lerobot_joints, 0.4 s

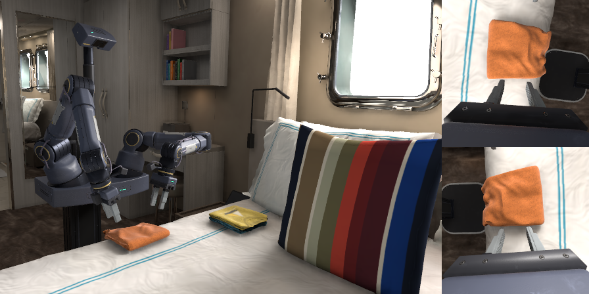R joints -27 48 -39 99 -143 -47 59, 482 -137 108, -2 31 -95, 100 6 0, 46. L joints 35 75 74 102 -80 73 -24, 469 58 107, 1 -31 -95, -100 -6 0, 46. Torso joints 420. Base. Camera 1556 -658 548, -71 69 -15, 70 72 3
{"right_j1.pos": -27.3, "right_j2.pos": 48.4, "right_j3.pos": -39.1, "right_j4.pos": 98.7, "right_j5.pos": -143.4, "right_j6.pos": -47.4, "right_j7.pos": 58.6, "right_grip.pos": 42, "left_j1.pos": 35.0, "left_j2.pos": 75.3, "left_j3.pos": 73.6, "left_j4.pos": 101.8, "left_j5.pos": -80.1, "left_j6.pos": 72.7, "left_j7.pos": -23.7, "left_grip.pos": 42, "t1.pos": 419.9, "forward.pos": 0.0, "left.pos": 0.0, "turn_left.pos": 0.0}

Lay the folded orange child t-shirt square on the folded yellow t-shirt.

{"right_j1.pos": -23.8, "right_j2.pos": 58.4, "right_j3.pos": -37.3, "right_j4.pos": 84.0, "right_j5.pos": -141.8, "right_j6.pos": -51.7, "right_j7.pos": 62.2, "right_grip.pos": 42, "left_j1.pos": 30.1, "left_j2.pos": 80.7, "left_j3.pos": 71.5, "left_j4.pos": 87.5, "left_j5.pos": -81.7, "left_j6.pos": 73.2, "left_j7.pos": -32.1, "left_grip.pos": 42, "t1.pos": 429.4, "forward.pos": -0.2, "left.pos": -0.1, "turn_left.pos": 0.0}
